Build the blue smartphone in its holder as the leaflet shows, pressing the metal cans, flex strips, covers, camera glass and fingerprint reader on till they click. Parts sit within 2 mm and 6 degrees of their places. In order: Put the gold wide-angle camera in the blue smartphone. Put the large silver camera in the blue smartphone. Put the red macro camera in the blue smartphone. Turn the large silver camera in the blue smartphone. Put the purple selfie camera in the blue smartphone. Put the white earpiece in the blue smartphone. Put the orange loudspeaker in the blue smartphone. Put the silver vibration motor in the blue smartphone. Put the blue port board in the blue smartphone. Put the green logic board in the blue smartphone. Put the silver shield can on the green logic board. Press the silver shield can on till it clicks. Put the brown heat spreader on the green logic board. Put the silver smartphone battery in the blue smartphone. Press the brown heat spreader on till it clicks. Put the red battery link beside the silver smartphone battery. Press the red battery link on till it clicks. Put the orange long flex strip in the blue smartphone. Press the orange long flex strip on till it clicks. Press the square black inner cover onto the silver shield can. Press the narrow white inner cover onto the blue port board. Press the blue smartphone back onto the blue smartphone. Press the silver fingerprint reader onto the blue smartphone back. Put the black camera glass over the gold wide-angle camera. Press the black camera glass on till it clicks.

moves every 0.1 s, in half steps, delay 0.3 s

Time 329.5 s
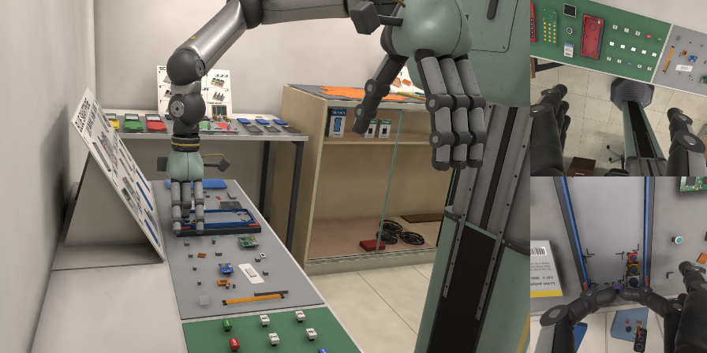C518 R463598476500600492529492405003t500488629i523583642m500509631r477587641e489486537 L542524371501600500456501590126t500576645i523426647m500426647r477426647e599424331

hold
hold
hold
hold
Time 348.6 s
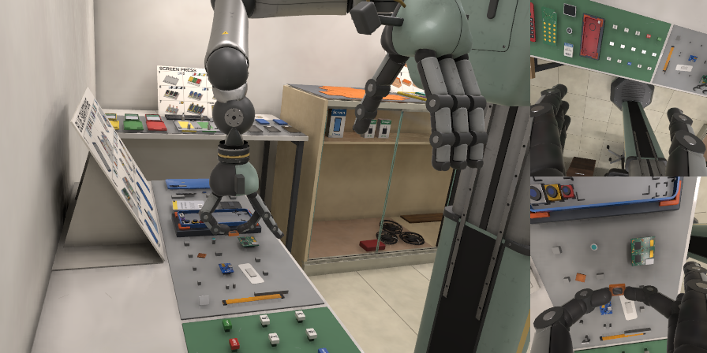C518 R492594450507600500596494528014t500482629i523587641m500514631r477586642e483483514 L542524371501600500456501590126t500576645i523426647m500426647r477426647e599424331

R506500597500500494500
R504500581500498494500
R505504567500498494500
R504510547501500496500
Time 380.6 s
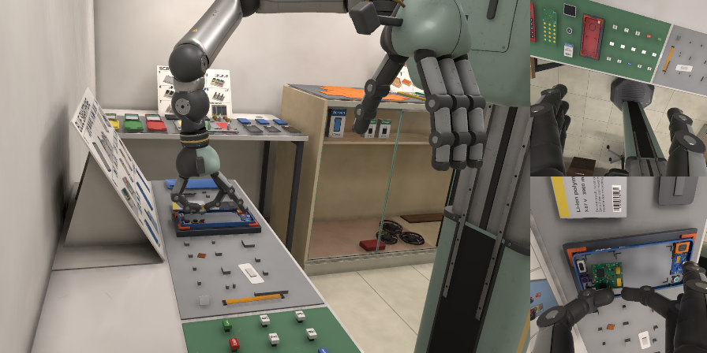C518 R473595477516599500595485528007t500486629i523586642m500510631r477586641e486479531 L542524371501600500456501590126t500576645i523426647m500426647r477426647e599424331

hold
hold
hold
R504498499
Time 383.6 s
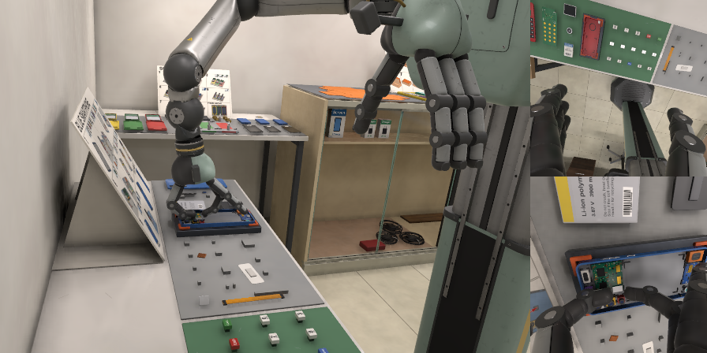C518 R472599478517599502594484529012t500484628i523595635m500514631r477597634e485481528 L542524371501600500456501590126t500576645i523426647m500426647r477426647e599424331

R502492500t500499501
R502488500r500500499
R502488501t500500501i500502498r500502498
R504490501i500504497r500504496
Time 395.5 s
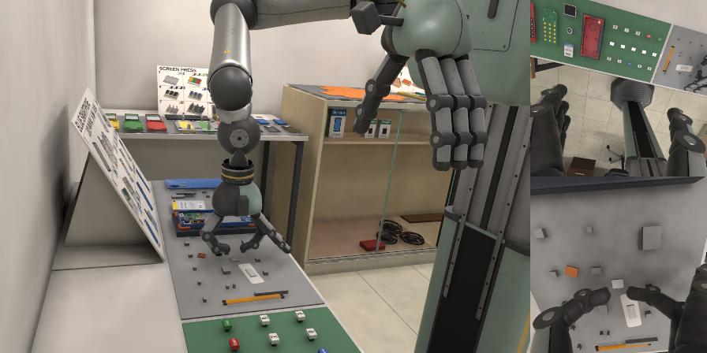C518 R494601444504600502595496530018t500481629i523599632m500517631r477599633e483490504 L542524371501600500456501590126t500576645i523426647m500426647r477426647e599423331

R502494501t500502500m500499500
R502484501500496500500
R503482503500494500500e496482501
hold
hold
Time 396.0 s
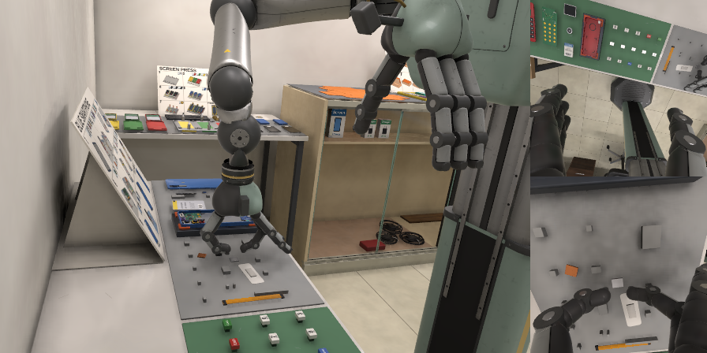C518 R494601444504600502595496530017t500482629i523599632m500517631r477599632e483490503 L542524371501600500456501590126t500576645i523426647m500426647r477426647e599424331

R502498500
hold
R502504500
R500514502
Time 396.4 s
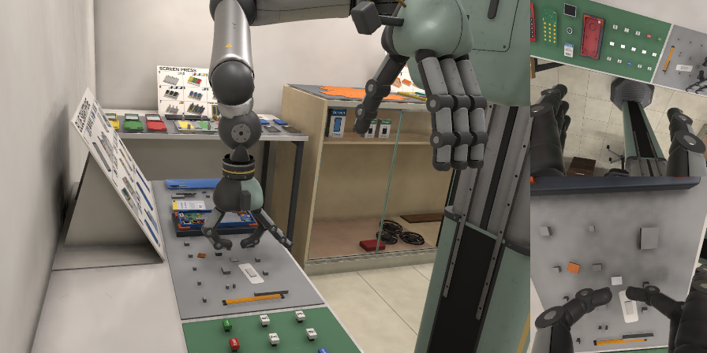C518 R494599444504600502595496532015t500483629i523599632m500516631r477599632e483488504 L542524371501600500456501590126t500576645i523426647m500426647r477426647e599424331

R500520502498498500500
R502522500
R502520501500498502500
R502516501
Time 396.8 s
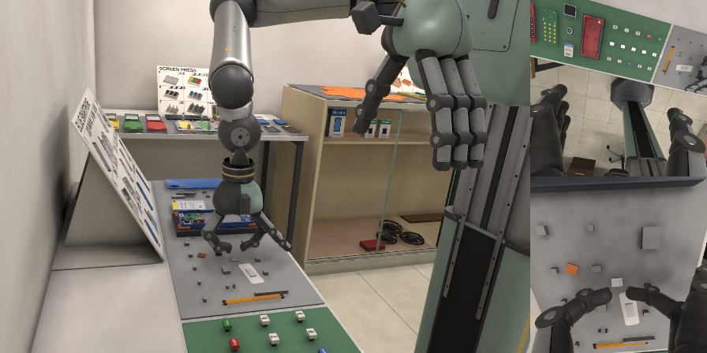C518 R494601444504600502595496532015t500483629i523599632m500516631r477599632e483489503 L542524370501600500456501590126t500576645i523426647m500426647r477426647e599424331

R500510502
hold
Rt500499500
hold
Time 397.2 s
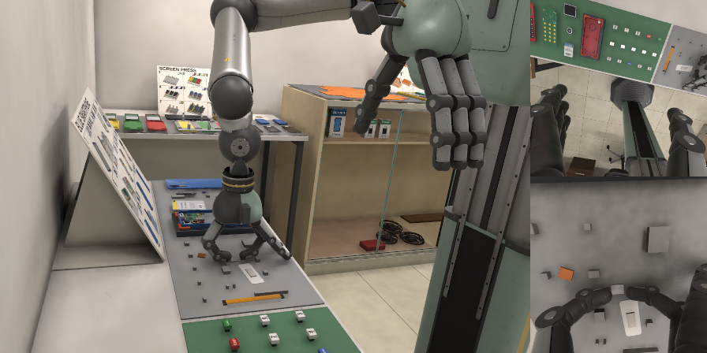C518 R494605444503600502594497533015t500483629i523599632m500516631r477599632e484491502 L542524371501600500456501590126t500576645i523426647m500426647r477426647e599424331

hold
R502500501499502502500t500502500i500503497m500496499
R502500500499502504500t500504500m500495499
Rm500495500
Rt500504500m500495500r500504497
Rt500500499m500498499
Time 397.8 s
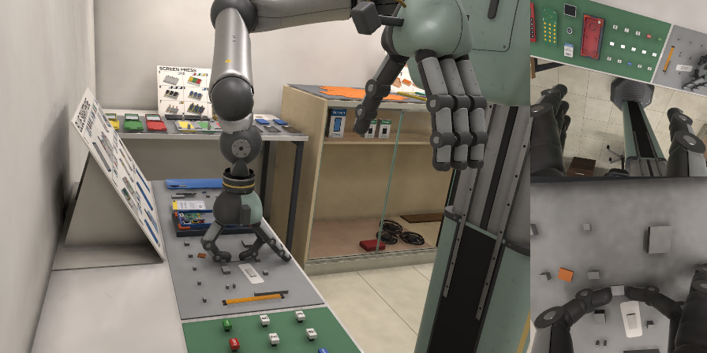C518 R494606444502600501594498533013t500483629i523599632m500515631r477599632e484492502 L542524370501600500456501590126t500576645i523426647m500426647r477426647e599424331

R502498501t500502498i500502499m500495497r500501499
R502488501i500498501r500496504
R500478502t500504498i500496503m500495497r500494505
R500476500i500494505r500494505
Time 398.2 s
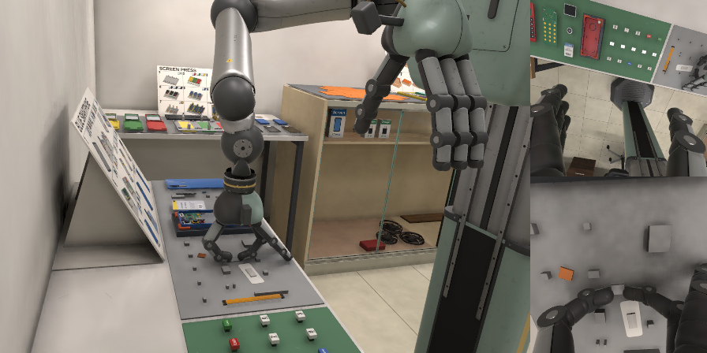C518 R494605444501600502594499533010t500485629i523598633m500512631r477601630e484492502 L542524371501600500456501590126t500576645i523426647m500426647r477426647e599424331

R502480500i500493505r500494505
R502488501i500493505
Ri500496502r500498502
Ri500496502
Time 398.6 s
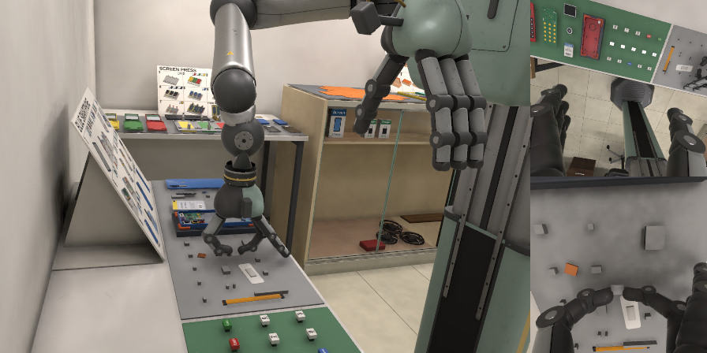C518 R494602443501600501594499533010t500485629i523595636m500512630r477594636e483490503 L542524371501600500456501590126t500576645i523426647m500426647r477426647e599424331

hold
R502496500i500495503
R502482501i500494503
R499468504500504502500
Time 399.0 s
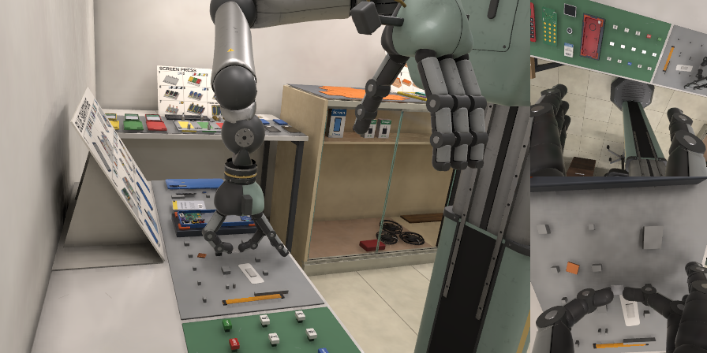C518 R494601444501600502595499533010t500485629i523588640m500512630r477591639e483489503 L542524370501600500456501590126t500576645i523426647m500426647r477426647e599424331

R488466518502524500500
R475474533503544497500
R466486546503558497500
R460494554503568497500e502496549
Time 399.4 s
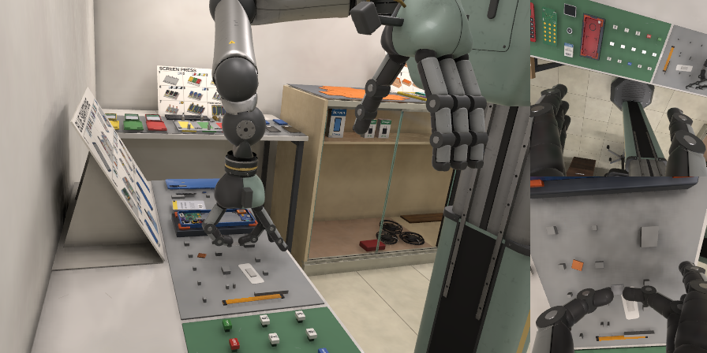C518 R493596444500600502596499529010t500485629i523582643m500512630r477590640e483487504 L542524370501600500456501590126t500576645i523426647m500426647r477426647e599424331

R459498556503572495500
R458498554503572495500
R459498556503572495500
R459500556503572495500
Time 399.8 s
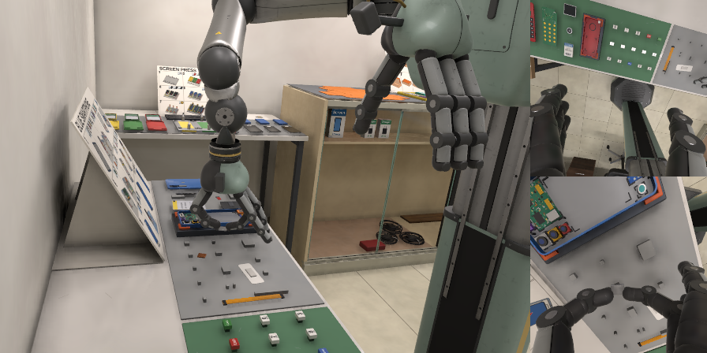C518 R486594454504600503599497484010t500485629i523582643m500512630r477590640e483486514 L542524371501600500456501590126t500576645i523426647m500426647r477426647e599424331

R458498554502572493500
R460498554500570494500
R465500548499560496500e512498540
R470502543499552496500
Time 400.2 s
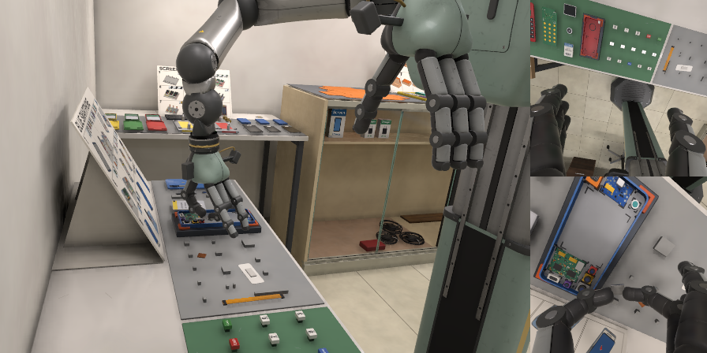C518 R477594466509600501575494434010t500485629i523582643m500512630r477590640e485487526 L542524371501600500456501590126t500576645i523426647m500426647r477426647e599424331

R475506533500542498500
R485514522500532498500
R493518512500518500500
R499518504
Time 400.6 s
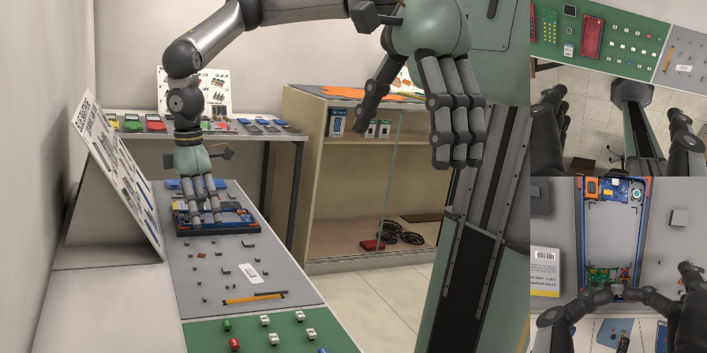C518 R469594476512599496540491409010t500485629i523582643m500512630r477590640e488487535 L542524371501600500456501590126t500576645i523426647m500426647r477426647e599424331

R502510500
hold
hold
hold
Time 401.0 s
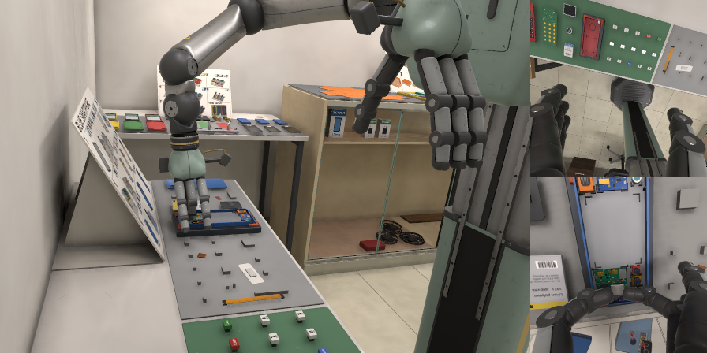C518 R467598478512599494529491405010t500485629i523582643m500512630r477590640e489489537 L542524371501600500456501590126t500576645i523426647m500426647r477426647e599424331

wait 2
R502500500501500496500
R501502498504498491500
R501504496504498491500
R500504498503500495500
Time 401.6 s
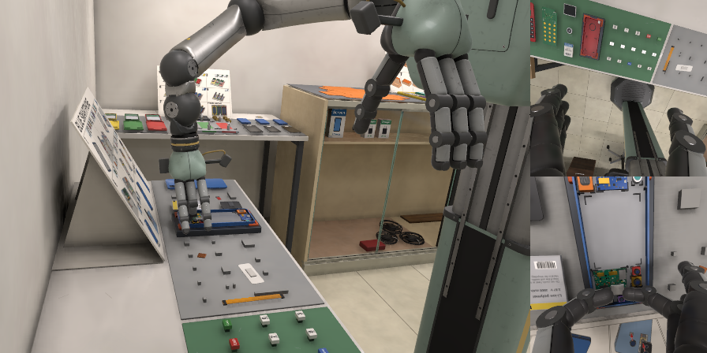C518 R467598478512599494529491405010t500485629i523582643m500512630r477590640e489489537 L542524371501600500456501590126t500576645i523426647m500426647r477426647e599424331

R502504500501500498500
Rt500503498m500496498r500501499
Rt500501500m500499500
Rt500499500m500501500r500501500
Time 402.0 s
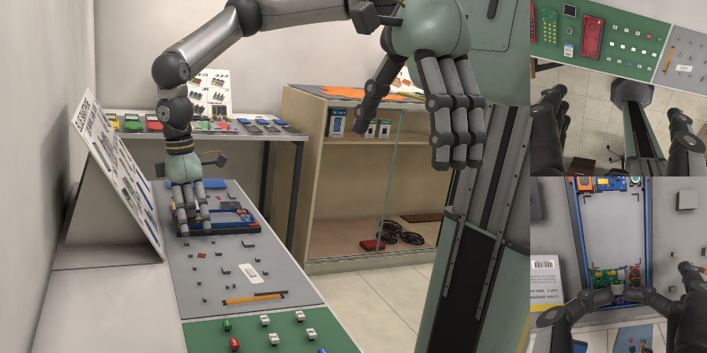C518 R467599478518598497529492405010t500485629i523582643m500512630r477590640e488490533 L542524371501600500456501590126t500576645i523426647m500426647r477426647e599424331

hold
Rt500498500m500501500
Rt500498500m500502500
Rt500497500m500502500
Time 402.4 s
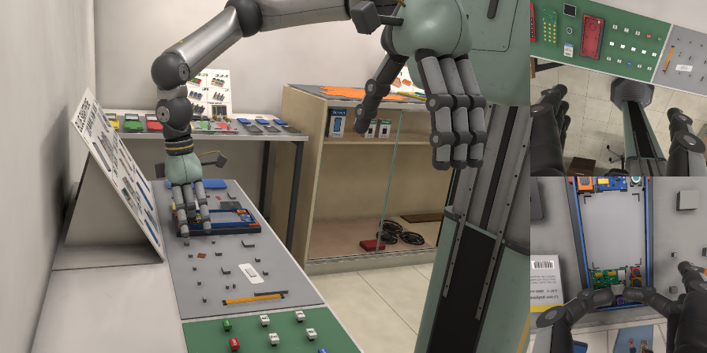C518 R467600478518598497530492405010t500485629i523582643m500513631r477588641e488490533 L542524371501600500456501590126t500576645i523426647m500426647r477426647e599424331

hold
hold
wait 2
R502494501
R502488501
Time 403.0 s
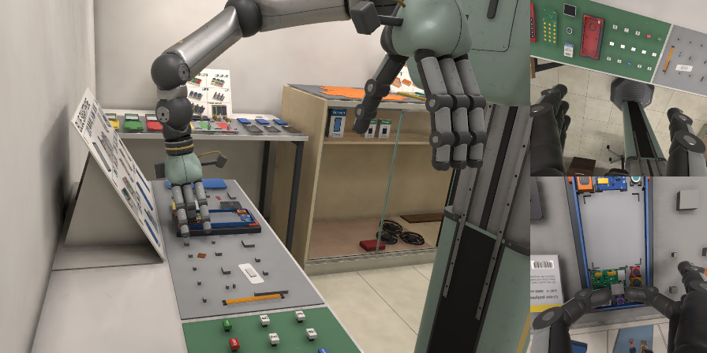C518 R467600478518598497530491405015t500482629i523582643m500515631r477590639e488490533 L542524371501600500456501590126t500576645i523426647m500426647r477426647e599424331

R502488500t500501500i500507496m500501500r500504498
R502490500i500514492r500508494
Ri500516490r500509493
Ri500513491r500508494
Ri500508493r500507494
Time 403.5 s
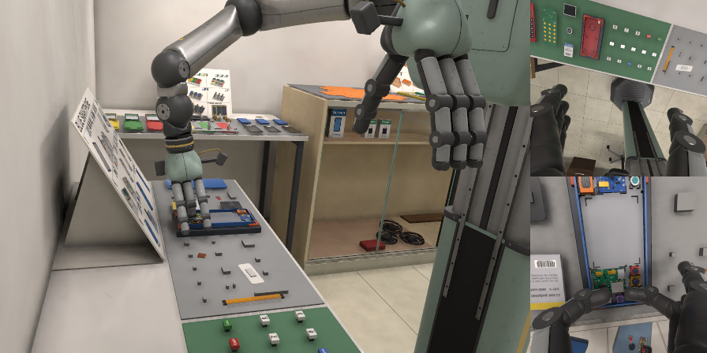C518 R467598478518598497530491405016t500482629i523583643m500515631r477591639e488490533 L542524371501600500456501590126t500576645i523426647m500426647r477426647e599424331

Ri500505495r500504496
Rt500502500i500504497m500498500r500503497
Rt500505500m500495500r500502498
hold
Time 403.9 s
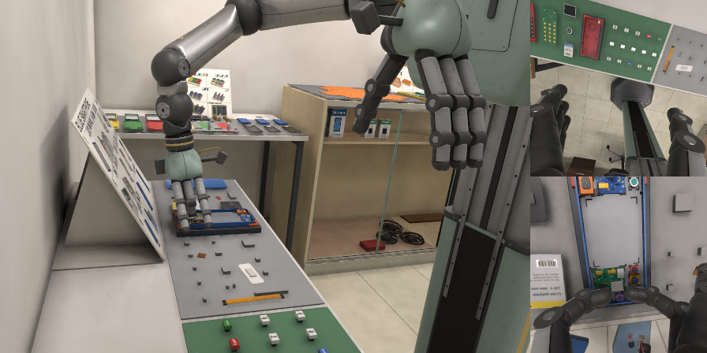C518 R467598478518598497530491405016t500482629i523599632m500516631r477599632e488489533 L542524371501600500456501590126t500576645i523426647m500426647r477426647e599424331

Rt500504500m500495500
R502498501t500504500m500495500
Rm500495500
Rt500503500m500495500
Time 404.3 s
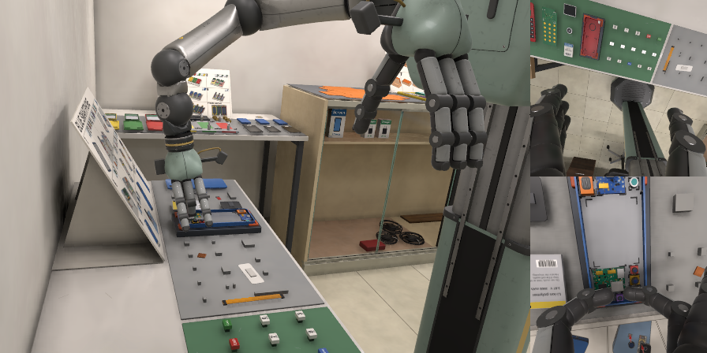C518 R467598478518598497530491405009t500485629i523603629m500512631r477602630e488489533 L542524371501600500456501590126t500576645i523426647m500426647r477426647e599424331

Rt500504500m500496500
Rt500504500m500497500
R502500500501500504500t500504500
R504500499502502508500t500501499i500499501m500496498
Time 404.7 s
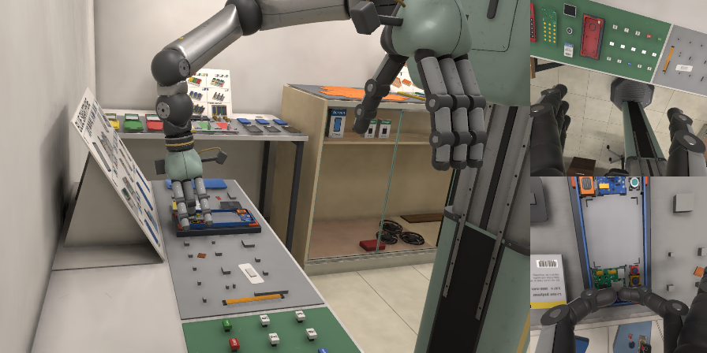C518 R467598478518598497530491405001t500489629i523603629m500507631r477602629e488489533 L542524371501600500456501590126t500576645i523426647m500426647r477426647e599424331

R506502500503502512500t500506495i500497502m500487492r500496503
R504502501502500514500t500512491i500495505m500479484r500494505
R504502499502500514500t500515488i500494505m500475479r500494505
R504502499503502514500t500515489i500494505m500476480r500494505
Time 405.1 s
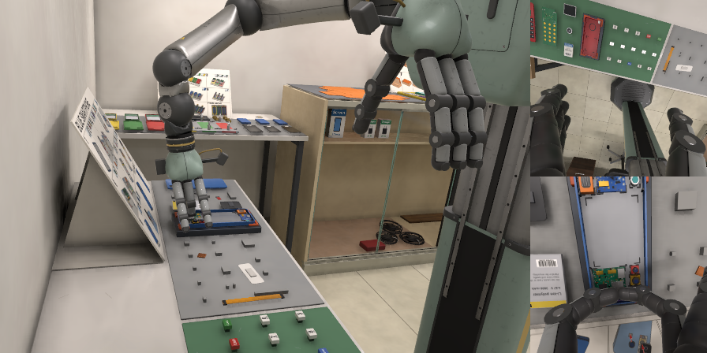C518 R467598478515599497529493405000t500491630i523603629m500506632r477602629e488489534 L542524371501600500456501590126t500576645i523426647m500426647r477426647e599424331

R504504501503502514500i500494505r500494505
R504504501503502512500t500515489i500494505r500493505
R504506499i500493505r500493504
R502508500i500495503r500493504
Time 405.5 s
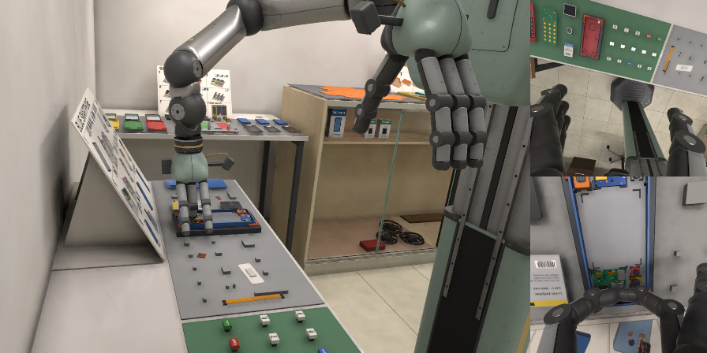C518 R467599478505600499529498404000t500492628i523597634m500504630r477596634e489490536 L542524371501600500456501590126t500576645i523426647m500426647r477426647e599424331

R502508501r500493504
R502510501i500497502r500493504
Ri500495503r500493504
Rr500494503
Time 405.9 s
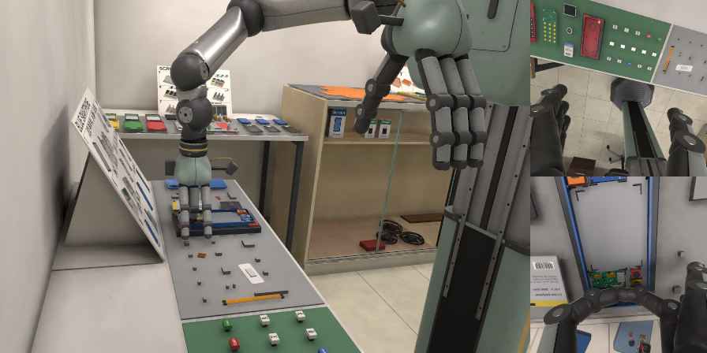C518 R467600478500600501528501404000t500492629i523589640m500504630r477588640e489490536 L542524371501600500456501590126t500576645i523426647m500426647r477426647e599424331

Ri500498501
Ri500498501r500497501
R505506503m500477482
R505492503i500498501
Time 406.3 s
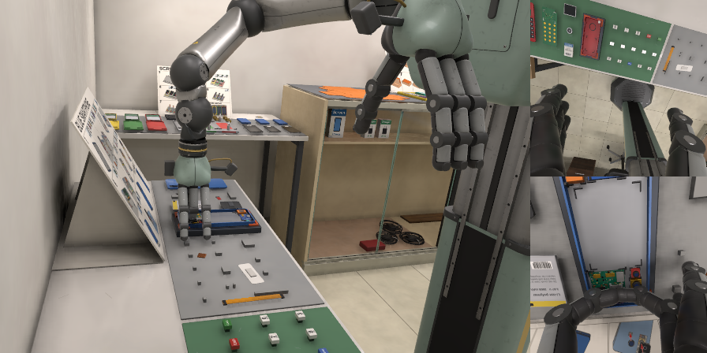C518 R467600477500600500528500404000t500492628i523585642m500503629r477581644e489490536 L542524371501600500456501590126t500576645i523426647m500426647r477426647e599424331

R506478499m500478482
R511468470498502500500t500509493i500504497m500485488r500507497e492488484
R522470439498506500500t500499499i500511493m500500497r500517491e483490459
R532482415498510500500t500491502i500513491m500511501r500516491
R536494404498512499500t500490501i500513491m500512501r500515490
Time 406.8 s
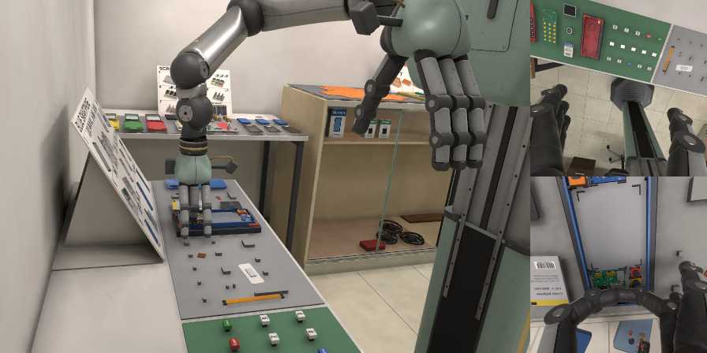C518 R468598477501600501528500404000t500492628i523583643m500503630r477577645e489490536 L542524371501600500456501590126t500576645i523426647m500426647r477426647e599424331

R535498409498512499500i500512491r500510492
R529500418496510501500t500495500r500509492
R523508436496508501500t500498500r500506495
R518514456498506499500
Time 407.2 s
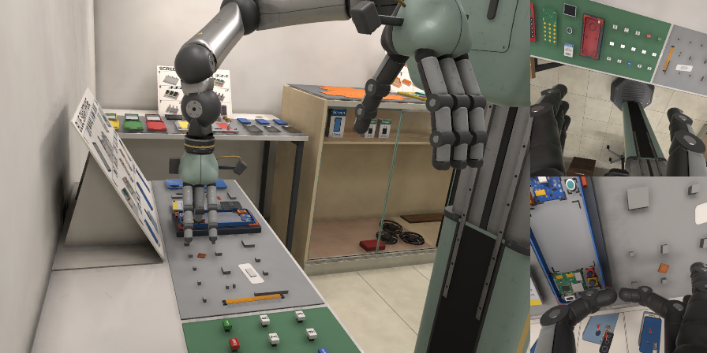C518 R473595461501600498522498402005t500487629i523594636m500510630r477593637e486490526 L542524371501600500456501590126t500576645i523426647m500426647r477426647e599424331

R511518479
R504518493
hold
R500502502
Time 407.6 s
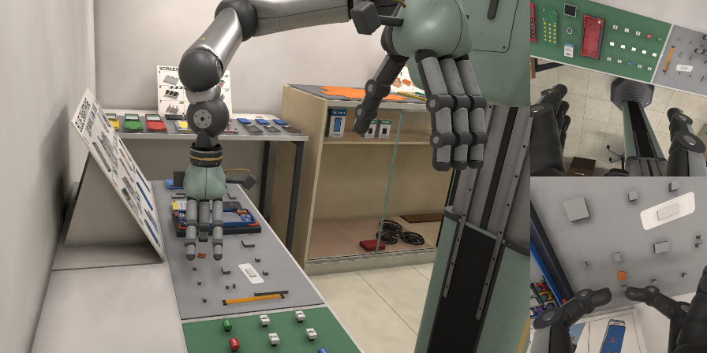C518 R478596446501600497515497401015t500483629i523603629m500516630r477603629e485494514 L542524370501600500456501590126t500576645i523426647m500426647r477426647e599424331

hold
hold
R502508501
R502520501
